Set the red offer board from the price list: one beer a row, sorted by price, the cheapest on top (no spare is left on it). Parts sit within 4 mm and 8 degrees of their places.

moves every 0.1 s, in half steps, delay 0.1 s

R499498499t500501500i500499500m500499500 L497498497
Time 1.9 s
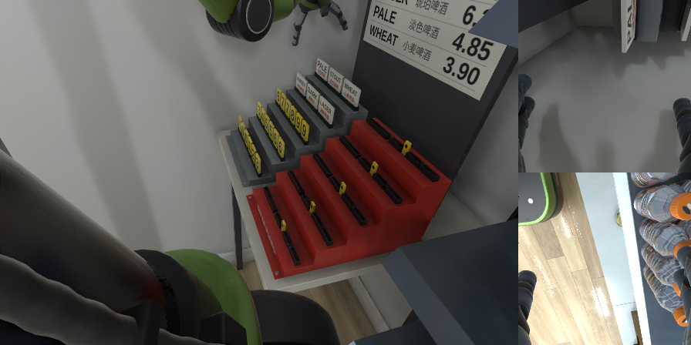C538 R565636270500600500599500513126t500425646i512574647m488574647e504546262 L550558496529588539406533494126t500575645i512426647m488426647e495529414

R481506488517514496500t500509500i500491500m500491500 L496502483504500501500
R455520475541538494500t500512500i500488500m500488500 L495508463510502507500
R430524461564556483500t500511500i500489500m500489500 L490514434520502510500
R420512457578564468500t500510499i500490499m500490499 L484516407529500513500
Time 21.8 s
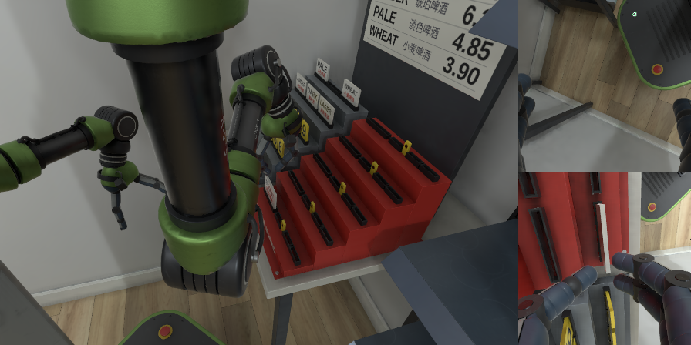C538 R514607398487599496405486474014t500484645i512515647m488515647e491579315 L432644395544589488418535454126t500575645i512426647m488426647e379571337

R512466621501500496500t500499500
R510470620503500494500
R510476611
R508484599504500496500
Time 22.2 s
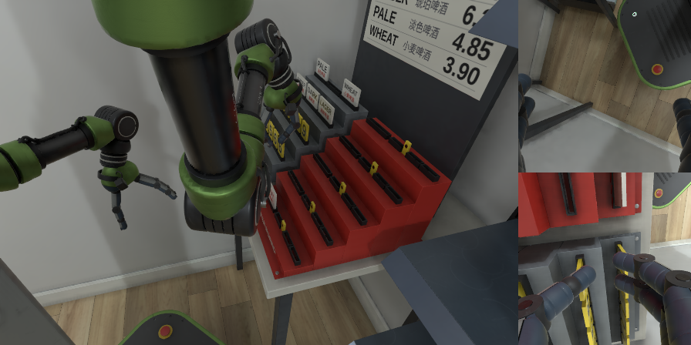C538 R516600420490599496404489474016t500483645i512516647m488516646e494573340 L432644395544589487418535454126t500575645i512426647m488426647e379571337

R507500576
R504516549503500497500
R503522524
R500516508
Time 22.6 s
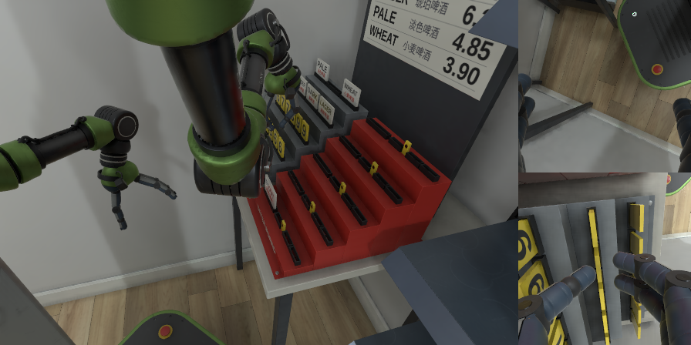C538 R517600433491600497404491473016t500483645i512516647m488516646e495570348 L432644395544589487418535454126t500575645i512426647m488426647e379571337

hold
hold
hold
R500516497
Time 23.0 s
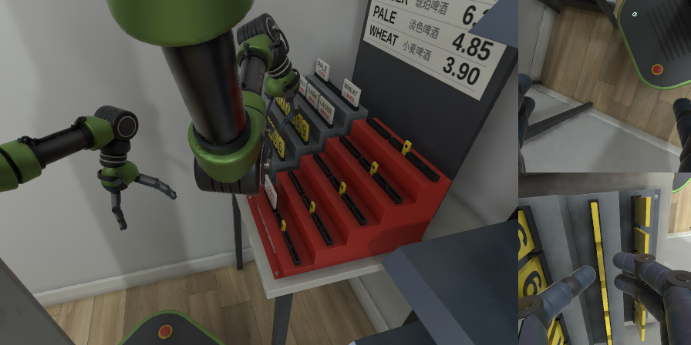C538 R517602434492600498404491473016t500483645i512516647m488516646e495570348 L432644395544589487418535454126t500575645i512426647m488426647e379571337

R501532499
R501542499t500504499i500497499m500497499
R503536500t500502500i500498500m500498500
R501524499t500505498i500496499m500496499
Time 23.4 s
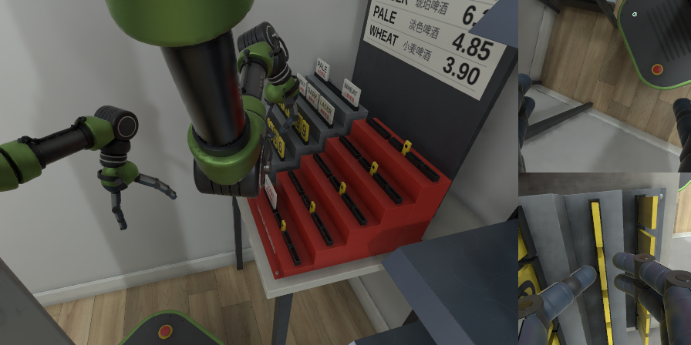C538 R517607434492600498404491473013t500484645i512515646m488515646e495570347 L432644395544589487418535454126t500575645i512426647m488426647e379571337

Rt500500501i500499501m500500501
Rt500504499i500497499m500497499
Rt500501501i500497500m500497500
Rt500504500i500495500m500496500
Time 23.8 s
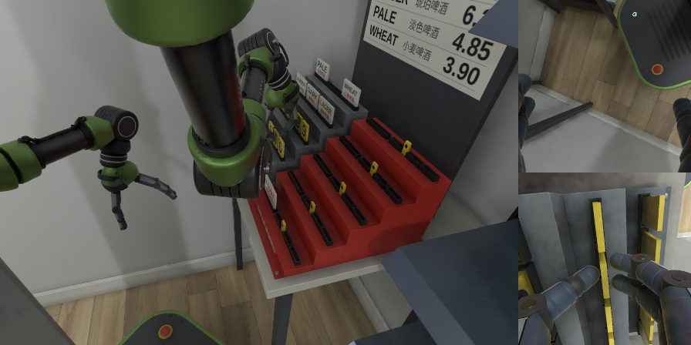C538 R517609434492600498404491473008t500487645i512513646m488513646e495571347 L432644395544589487418535454126t500575645i512426647m488426647e379571337

Rt500503501m500497501
Rt500504501i500496501m500496501
Rt500499500i500498500m500495500
Rt500501499m500499499
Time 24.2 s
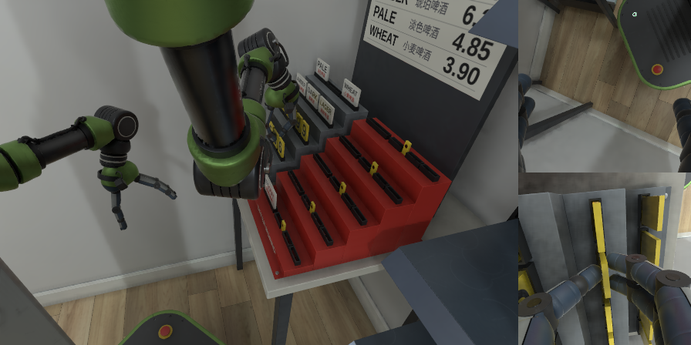C538 R517609434492600498404492473002t500490646i512509647m488509647e495571347 L432644395544589487418535454126t500575645i512426647m488426647e379571337

Rt500507496i500495497m500496497
Rt500514494i500492496m500493496
R500496497t500516493i500489495m500490496
R500478497
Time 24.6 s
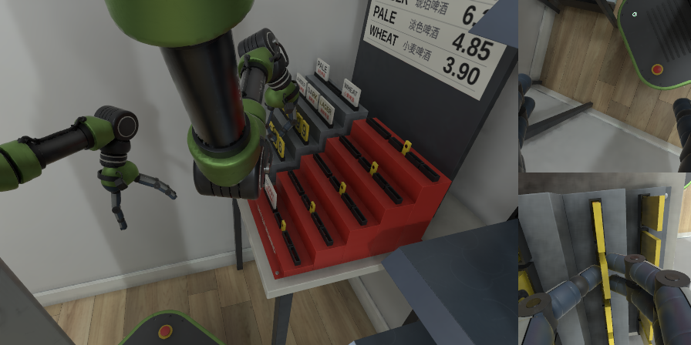C538 R517609434492600498404491473000t500491645i512508646m488509646e495571347 L432644395544589487418535454126t500575645i512426647m488426647e379571337

R500456497t500513494m500489495
R501424499
R501400493
R500394470
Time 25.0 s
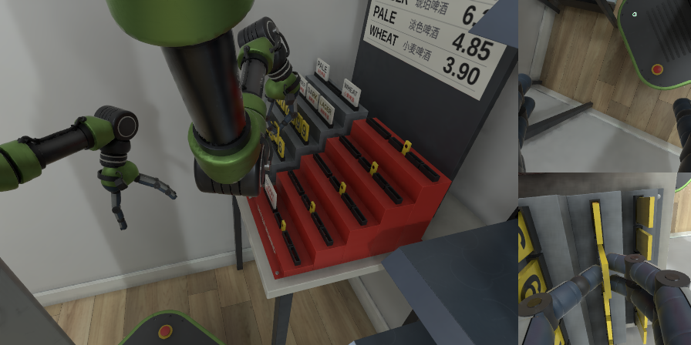C538 R517602434492600498404492473000t500492645i512508646m488509646e495570348 L432644395544589487418535454126t500575645i512426647m488426647e379571337

R500406441
R498448407
R500488384499500501500
R501520371
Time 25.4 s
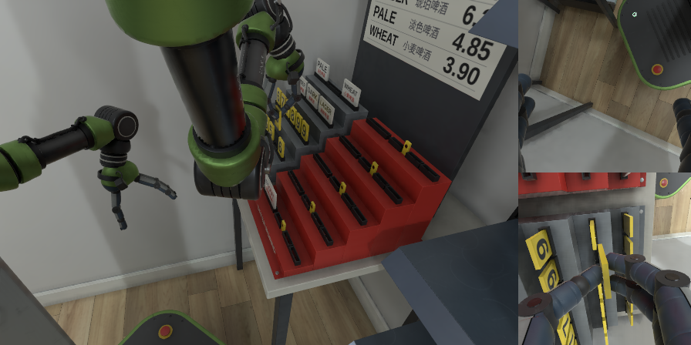C538 R517588422492600498404492473000t500492645i512508646m488508646e495572342 L432644395544589487418535454126t500575645i512426647m488426647e379571337

R501534368
R499540370499500501500
R498542371
R499540370497500503500
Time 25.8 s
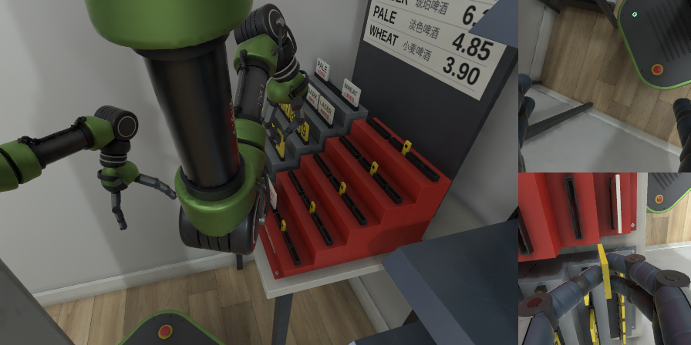C538 R517593403491600498404491473000t500492645i512508646m488508646e493577327 L432644395544589487418535454126t500575645i512426647m488426647e379571337

R499540370
R499542373
R498548383499500501500
R497560417
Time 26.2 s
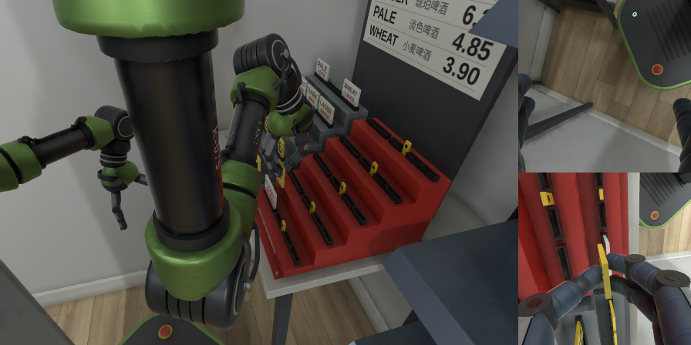C538 R518601381490599497404489473000t500492645i512508646m488508646e489579304 L432644395544589487418535454126t500575645i512426647m488426647e379571337

R498572455
R498572485
R500560497
R500536500
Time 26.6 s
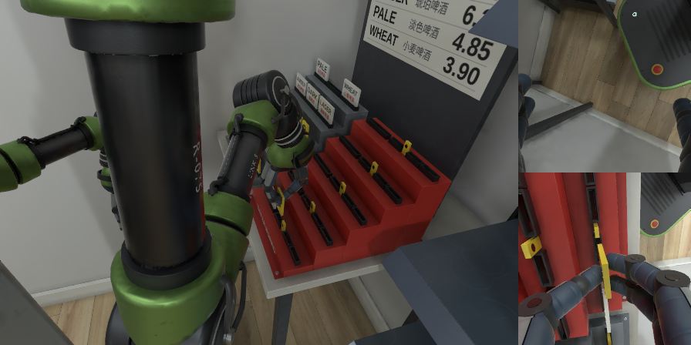C538 R517612373489599497404489473000t500492645i512508646m488508646e485577290 L432644395544589488418535454126t500575645i512426647m488426647e379571337

hold
hold
hold
R500500500
hold
